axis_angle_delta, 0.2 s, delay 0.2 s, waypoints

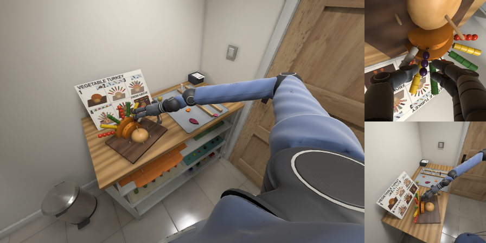R 801 -139 124, 64 62 -46, -36 77 53, 26, tips 0 -25 177, 15 23 178, -15 24 178. Base. Camera 127 -50 665, 62 -37 -69, -51 -86 0

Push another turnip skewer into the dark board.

position: -0.1 -1.9 1.7; gripper: 2.7; thumb: 0.0 0.0 0.0; index: 0.0 0.0 0.0; middle: 0.0 0.0 0.0
base: 0.0 0.0 0.0
